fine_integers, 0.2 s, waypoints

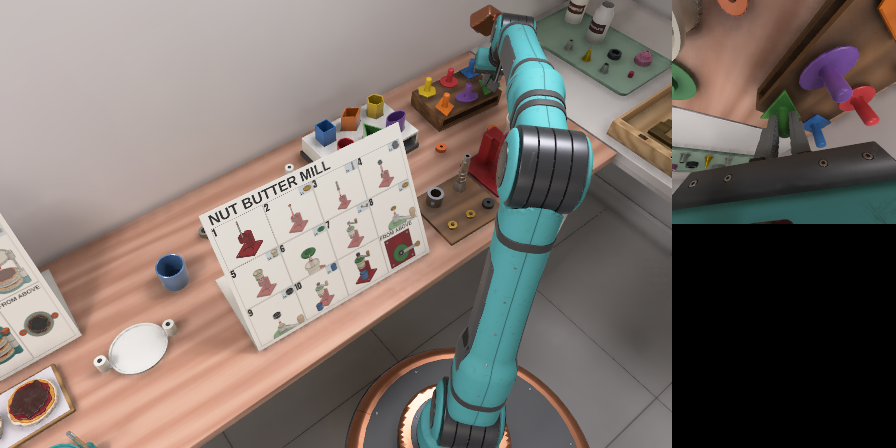R 522 -661 79, 27 -34 -90, 79 61 1, 15. Base. Camera -11 463 1006, 42 -43 -80, -72 -70 0
52198,-66059,7891,11981,24403,-2671,1477,0,0,0

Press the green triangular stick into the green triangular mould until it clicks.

52206,-66076,7905,11976,24395,-2677,958,-2,-16,1
